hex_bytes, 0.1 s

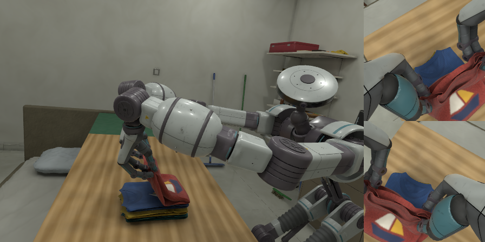R -101 359 928, 70 71 0, -68 68 -28, 0, tips 23 49 153, 30 71 154, 5 61 154. L -68 359 779, 66 70 27, 73 -68 0, 0, tips 22 -46 154, 31 -65 156, 6 -61 153. Base. Camera 551, 3 22 97, 99 -11 0

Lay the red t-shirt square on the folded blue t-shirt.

7F884080D80D7FA808FFF8008008008008008008008008007F77BE80C800800800FFF800800800800800800800800800800800800
